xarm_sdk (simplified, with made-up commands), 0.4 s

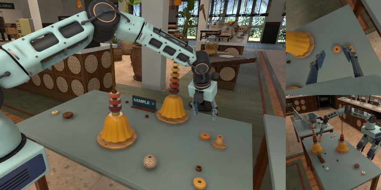R 664 -390 137, 44 -7 -90, -16 -99 0, 69. Base. Camera -106 -493 524, 81 44 -38, 48 -88 0
arm.set_servo_cartesian([664.5, -390.1, 137.4, 179.8, -26.2, -9.3])
arm.set_gripper_position(427)
base.move(0.0, 0.0, 0.0)

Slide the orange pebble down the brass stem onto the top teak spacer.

arm.set_servo_cartesian([676.6, -406.6, 79.2, 179.9, -29.7, 11.9])
base.move(0.0, 0.1, 0.0)
